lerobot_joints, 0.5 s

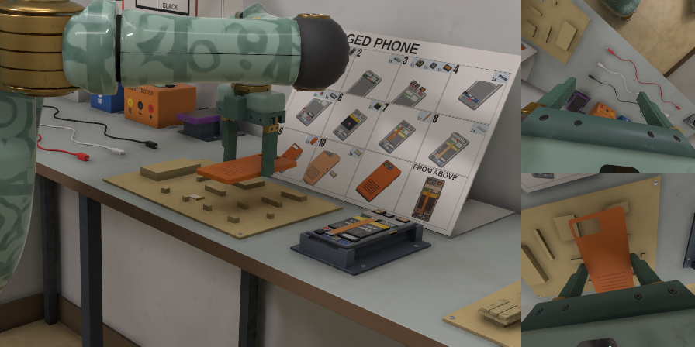R joints 103 38 -92 104 -124 105 31, 513 -160 69, 1 1 -100, 2 -100 -1, 75. L joints 149 44 -111 97 164 -121 114, 486 241 307, 0 -1 -100, -40 92 -1, 110. Torso joints 221. Camera -376 -1072 429, 68 68 -29, 71 -70 4
{"right_j1.pos": 103.0, "right_j2.pos": 38.3, "right_j3.pos": -92.4, "right_j4.pos": 104.1, "right_j5.pos": -124.4, "right_j6.pos": 105.1, "right_j7.pos": 31.5, "right_grip.pos": 68, "left_j1.pos": 148.8, "left_j2.pos": 44.4, "left_j3.pos": -111.3, "left_j4.pos": 97.2, "left_j5.pos": 164.0, "left_j6.pos": -121.0, "left_j7.pos": 114.2, "left_grip.pos": 100, "t1.pos": 221.4}

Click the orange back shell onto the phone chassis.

{"right_j1.pos": 105.1, "right_j2.pos": 58.5, "right_j3.pos": -95.4, "right_j4.pos": 104.1, "right_j5.pos": -122.9, "right_j6.pos": 103.9, "right_j7.pos": 12.8, "right_grip.pos": 61, "left_j1.pos": 148.8, "left_j2.pos": 44.3, "left_j3.pos": -111.3, "left_j4.pos": 97.2, "left_j5.pos": 164.0, "left_j6.pos": -121.1, "left_j7.pos": 114.2, "left_grip.pos": 100, "t1.pos": 221.4}
